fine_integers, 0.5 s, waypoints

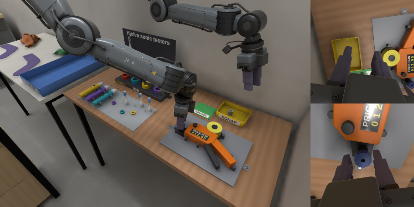R 464 6 63, 0 0 -100, 33 -94 0, 38. L 652 173 229, 30 -7 -95, -32 -95 -3, 36. Base. Camera 707 -459 606, -48 59 -64, 80 60 -4
46377,579,6294,-30974,-5223,-19,3752,65166,17308,22886,30423,-5132,4861,3608,0,0,0

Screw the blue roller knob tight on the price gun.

46446,478,6356,-23730,-20581,-16,3752,65172,17301,22899,30420,-5133,4859,3608,-23,1,0
